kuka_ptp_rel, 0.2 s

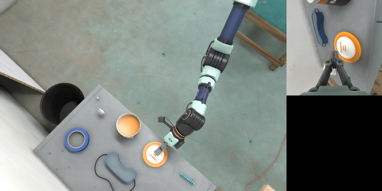R joints -17 42 61 -23 -59 -60, 716 144 67, 75 -11 -65, -64 10 -76, 0. Torso joints 284. Base. Camera 840 165 1230, -23 -20 -95, -66 75 0

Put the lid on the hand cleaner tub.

PTP_REL {A1 0.00, A2 -0.12, A3 -0.06, A4 -0.04, A5 0.16, A6 0.08}
SET_torso({t1 -1.1})
